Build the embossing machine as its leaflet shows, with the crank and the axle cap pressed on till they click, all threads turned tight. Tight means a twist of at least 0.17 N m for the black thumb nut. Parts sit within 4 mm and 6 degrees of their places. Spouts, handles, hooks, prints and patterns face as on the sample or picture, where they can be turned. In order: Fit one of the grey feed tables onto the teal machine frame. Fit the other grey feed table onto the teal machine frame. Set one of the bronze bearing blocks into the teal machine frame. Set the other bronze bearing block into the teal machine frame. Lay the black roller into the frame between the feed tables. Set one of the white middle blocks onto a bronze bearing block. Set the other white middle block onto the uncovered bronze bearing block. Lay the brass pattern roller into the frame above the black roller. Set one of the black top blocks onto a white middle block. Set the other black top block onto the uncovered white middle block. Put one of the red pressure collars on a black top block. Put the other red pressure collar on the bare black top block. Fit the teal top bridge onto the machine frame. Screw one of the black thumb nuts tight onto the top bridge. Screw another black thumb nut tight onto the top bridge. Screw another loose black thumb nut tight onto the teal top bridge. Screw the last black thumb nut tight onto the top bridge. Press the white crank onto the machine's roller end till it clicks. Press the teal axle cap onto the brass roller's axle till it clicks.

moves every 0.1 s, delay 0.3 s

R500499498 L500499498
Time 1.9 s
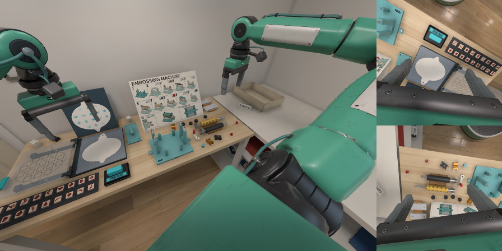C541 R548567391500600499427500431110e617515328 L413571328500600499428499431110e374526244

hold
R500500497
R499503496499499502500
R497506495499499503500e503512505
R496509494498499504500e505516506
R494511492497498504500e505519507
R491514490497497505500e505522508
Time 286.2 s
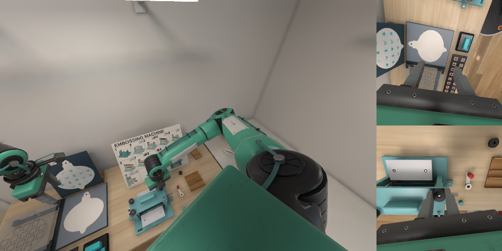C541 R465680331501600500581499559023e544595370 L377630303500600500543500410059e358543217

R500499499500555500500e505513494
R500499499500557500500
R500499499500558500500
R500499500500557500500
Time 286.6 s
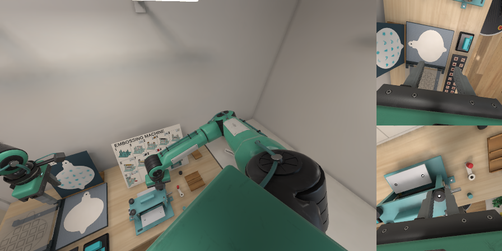C541 R465680331501600500599499510023e546600369 L377630303500600500543500410059e358543217

R500499500500557500500
R499499500500558500500e504514492
R499498500499558501500
R499498500499558501500
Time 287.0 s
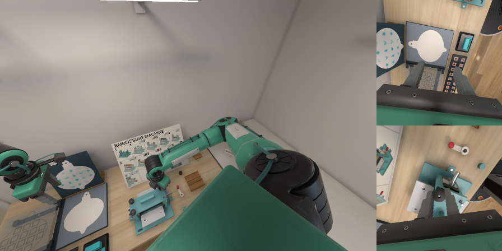C541 R466680331501600500574499433023e549606365 L377631303500600500543500410059e358544217

R499498500500557501500
R499498501500557501500e503514491
R499498501500558501500
R499498501500558501500
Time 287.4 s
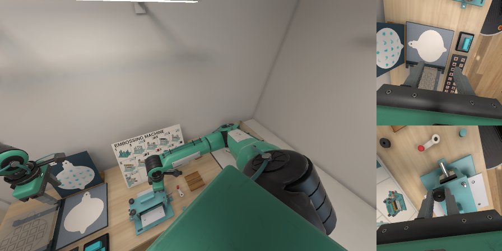C541 R466680331501600500490500401023e552613361 L377631303500600500543500410059e358544217

R499498502500558501500
R499498502500558501500
R499498502500558501500e503517486
R499498502500558501500
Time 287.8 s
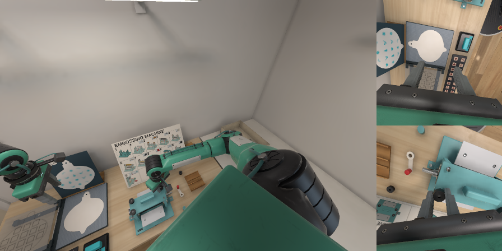C541 R466680331502600500419501441022e554620356 L377631303500600500543500410059e358544218

R499498502500557501500
R499497503501558501500
R499497503501557501500e501518480
R499497503501554501500
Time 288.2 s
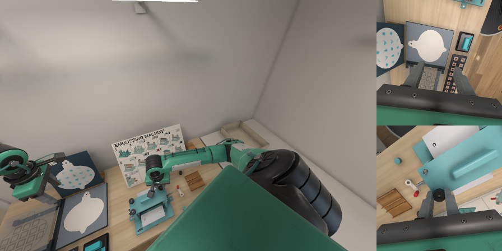C541 R465680330502600499402502520022e556628349 L377630303500600500543500410059e358544218

R500497503501535501500
hold
hold
hold
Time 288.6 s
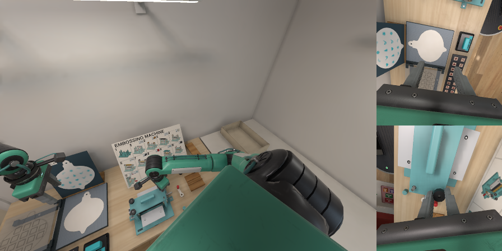C541 R465681330501600499431501572022e556635341 L377631303500600500543500410059e358544218

R500497503501500500511
hold
hold
hold
R501499498500495500500
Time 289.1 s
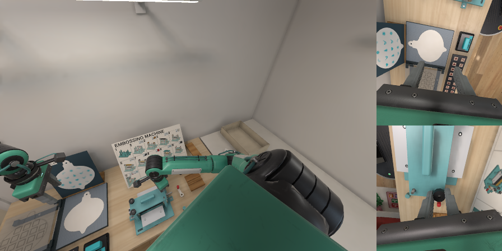C541 R465680331501600500433501574033e556635341 L377631303500600500543500410059e358544218

R500499498500476500500
R500499499500456500500
R501500500500446500500e497478524
R501500499500443500500
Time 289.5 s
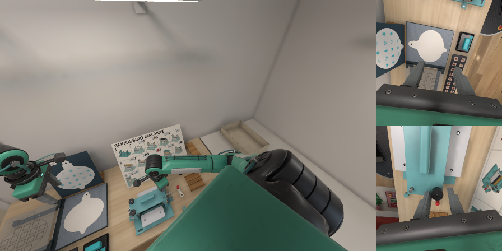C541 R465680331501600500423501563033e556634342 L377631303500600500543500410059e358544218

R501499499500443500500
R501499498500442500500
R501499498500443500500
R500499498500443500500e492480517
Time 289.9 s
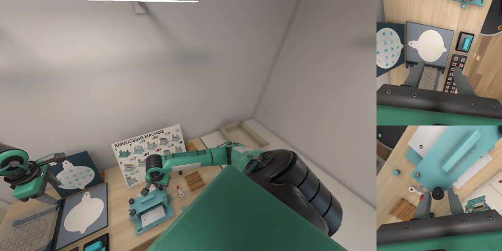C541 R465680331501600500400501498033e555625351 L377631303500600500543500410059e358544217

R500499499501442500500
R501499500501442500500
R501499499500442499500
R501499499500442499500
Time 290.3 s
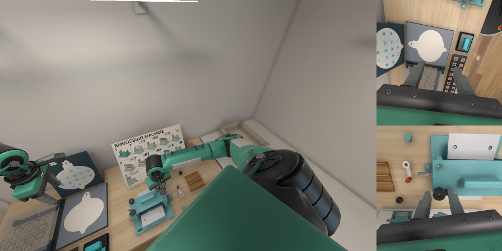C541 R465680331501600500442500418033e553617358 L377631303500600500543500410059e358544217

R500499499501443500500
R500499499500443500500
R501499499500443500500e491482511
R501499499500443500500
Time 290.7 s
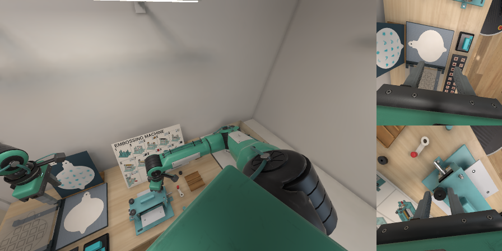C541 R465680331501600500512500401033e551611362 L377631303500600500543500410059e358544217

R501499499501443500500
R501499499501443500500
R500499498500443500500
R501499498500443500500
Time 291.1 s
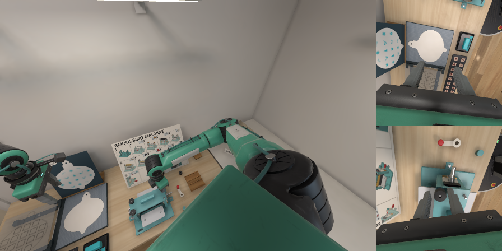C541 R465680331501600500587499451033e548604367 L377631303500600500543500410059e358544217

R500499499500442500500
R501499499500447500500
R500499499500466500500
R501499499500487500500
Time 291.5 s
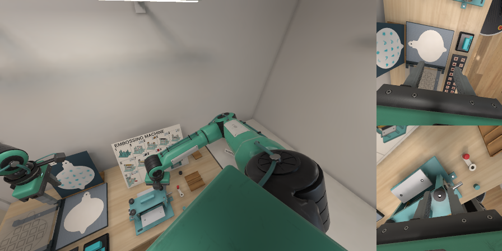C541 R465680331501600500598499522033e545598369 L377631303500600500543500410059e358544217

hold
R501499499500500500467
hold
hold
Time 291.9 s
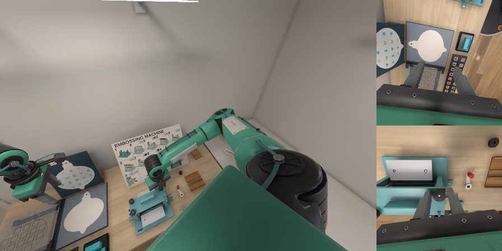C541 R465680331501600500581499559033e544596370 L377631303500600500543500410059e358544217

hold
R500499499501504500500e497498501
R500499499500524500500e500503499
R500499500500545500500
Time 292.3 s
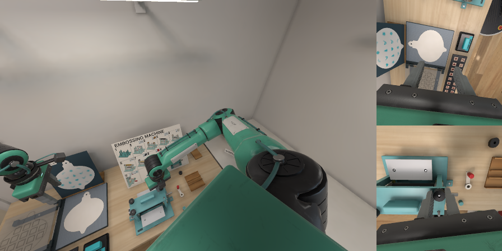C541 R465680331501600500581499559023e544596370 L377631303500600500543500410059e358544217

R500499500500556500500
R500499500500557500500
R500499500500557500500
R500499500500557500500
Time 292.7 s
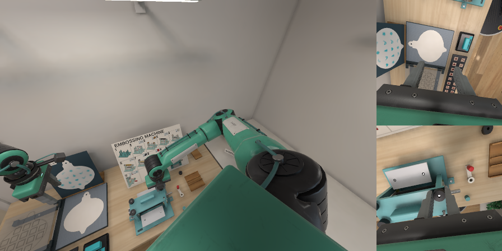C541 R465680331501600500600499509023e546599369 L377631303500600500543500410059e358544217

R500499500500557500500e505514493
R500499500500557500500
R499499500500558500500
R499498500500558501500
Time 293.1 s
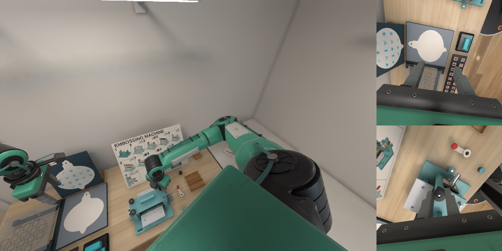C541 R465680331501600500574499433023e549606366 L377631303500600500543500410059e358544217

R499498501500557501500e505515490
R499498501500557501500
R499498501500557501500
R499498501500557501500e505515489
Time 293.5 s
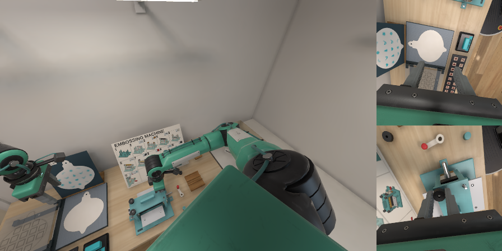C541 R465680331501600500500500400023e551613361 L377630303500600500543500410059e358544217

R499498501500558501500
R499498502500558502500
R499498502500558502500
R499498502500558502500e504517485
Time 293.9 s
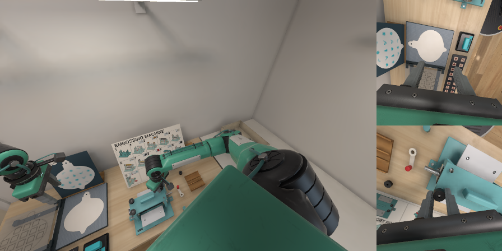C541 R466680331502600500433501426023e553620356 L377631303500600500543500410059e358544218

R499498502500557502500
R499498502500557501500
R499497503501558501500
R499497503501554501500e501518480
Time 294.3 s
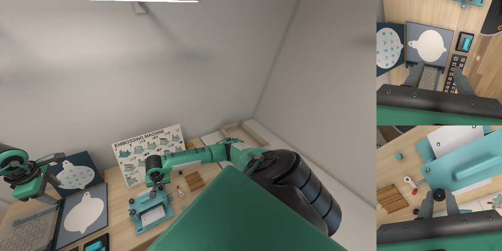C541 R466680331502600499400502500023e555627350 L377631303500600500543500410059e358544218

R500497503501535501500
hold
hold
hold
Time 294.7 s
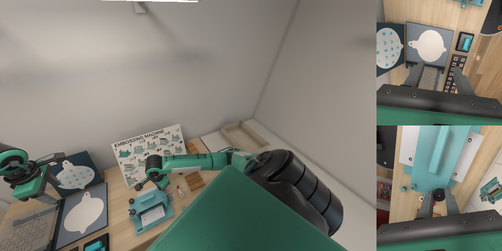C541 R465681330502600499429502570023e556635341 L377631303500600500543500410059e358544218

R500497503501500501510
hold
hold
hold
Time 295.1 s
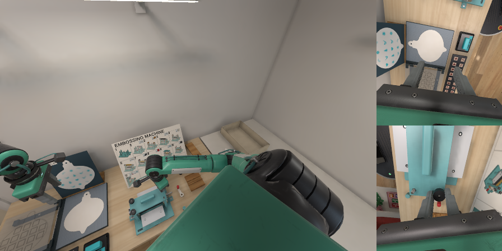C541 R465680331501600500433501574033e557635341 L377631303500600500543500410059e358544218

R500500498500487500500
R500500498501465500500
R501499499501450500500
R501499499500445499500e496479523
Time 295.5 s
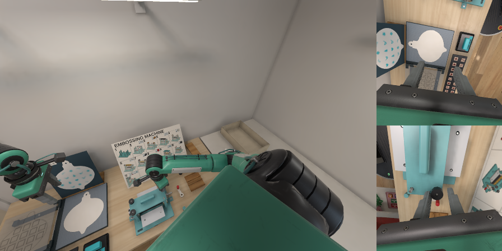C541 R465680331501600500423501564033e556634342 L377631303500600500543500410059e358544217

R501499499500444499500
R500499499500444500500
R501499498500444500500
R501499498500444500500
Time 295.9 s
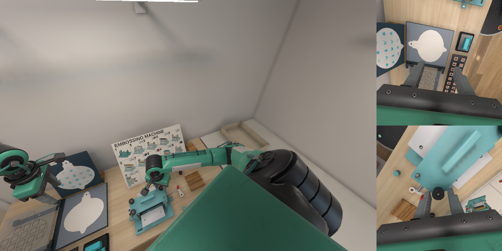C541 R465680331501600500400501499033e555626350 L377631303500600500543500410059e358544217

R501499499500445500500e493481516
R500499499500444500500
R500499499501444500500
R501499499501444499500
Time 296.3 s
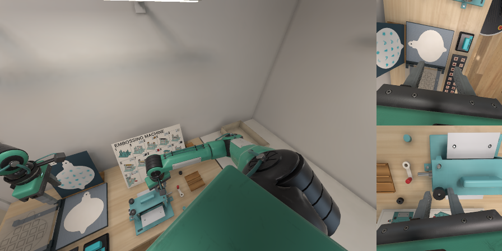C541 R465680331501600500439500421033e554618357 L377631303500600500543500410059e358544217

R501499499500443499500
R501499499500444500500
R501499499500444500500e492482511
R501499499501444500500
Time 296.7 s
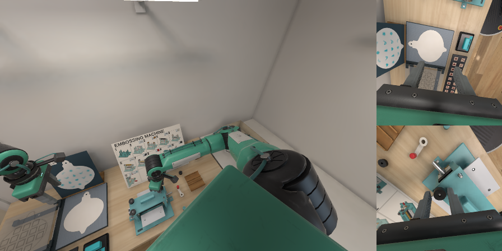C541 R465680331501600500507500400033e551612362 L377631303500600500543500410059e358544217

R500499499500444500500
R501500498500444500500
R501499499501444500500
R501499499501444500500
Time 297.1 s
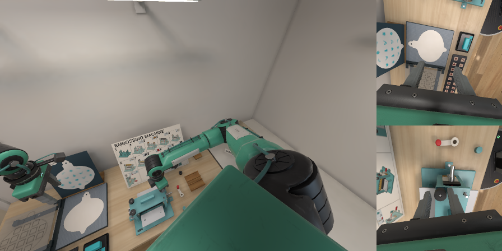C541 R465680331501600500577499437033e548605366 L377631303500600500543500410059e358544217

R500499499500444500500
R500499499500444500500e489483507
R501499499500443500500
R501499498500444500500
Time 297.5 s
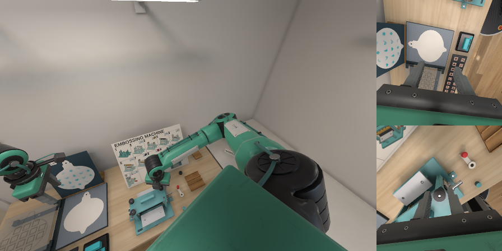C541 R465680331501600500597499523033e546599369 L377631303500600500543500410059e358544217

R501500498500445500500
R501499499501444500500
R501499499501443500500
R501499499500444500500
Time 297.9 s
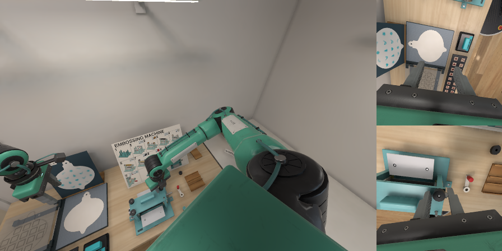C541 R465680331501600500550500587033e542593371 L377631303500600500543500410059e358544217

R500499499500457500500
R500499499500478500500
R501499499
hold
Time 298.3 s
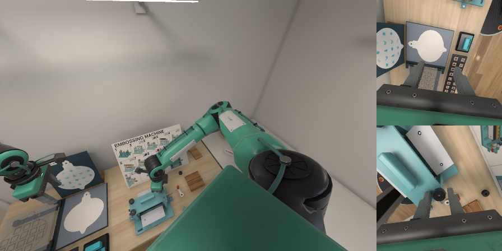C541 R465680331501600500483500599033e539587373 L377631303500600500543500410059e358544217

R501499499500501500467
hold
R500499499500500500500
hold
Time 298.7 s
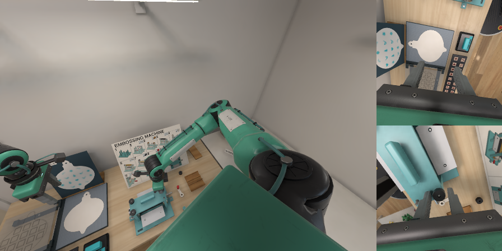C541 R465680331501600500481500598023e538587373 L377631303500600500543500410059e358544217

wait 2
R500499499500508500500
R500499499500517500500
R500499499500526500500
R500499499500534500500e503507498
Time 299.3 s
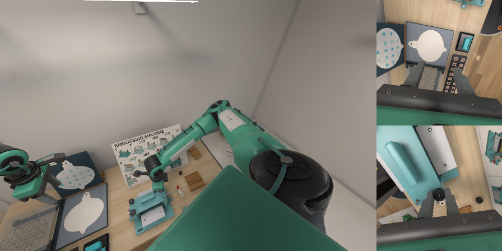C541 R465680331501600500482500598023e538587373 L377631303500600500543500410059e358544217

R500499499500544500500
R500499499500551500500
R500499500500555500500
R500499500500556501500
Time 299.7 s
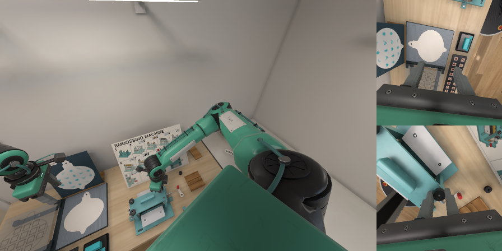C541 R465680331501600500533500594022e540591372 L377631303500600500543500410059e358544217

R500499500500557501500e507513495
R500499500500556500500
R500499500500556500500
R500499500500557501500
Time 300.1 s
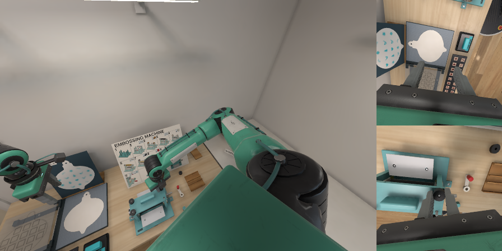C541 R465680331501600500587499550022e544597370 L377631303500600500543500410059e358544217

R500499500500556501500
R500498500500556501500
R500498500500556501500e505513493
R500498500500556501500
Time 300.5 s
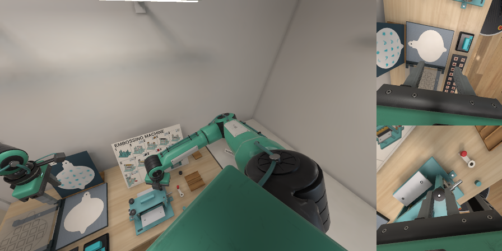C541 R466680331501600500596499470022e547603367 L377631303500600500543500410059e358544217

R499498500500556501500
R499498501500556501500
R499498501500556501500e505514491
R499498501500556501500
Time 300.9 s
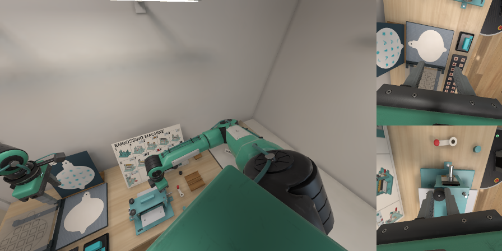C541 R466680331501600500535499406022e550609363 L377631303500600500543500410059e358544217

R499498501500556501500
R499498501500556501500
R499498501500557501500e504515488
R499498501500557501500
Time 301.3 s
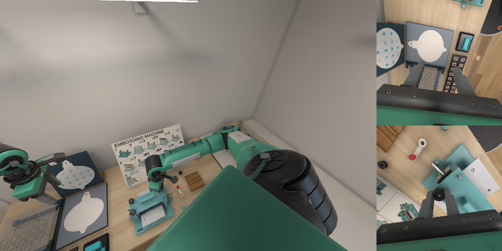C541 R465680331501600500465500406022e553616359 L377631303500600500543500410059e358544218

R500498501500557501500
R500498501500558501500
R500498501500558500500e502519483
R500497501500558500500
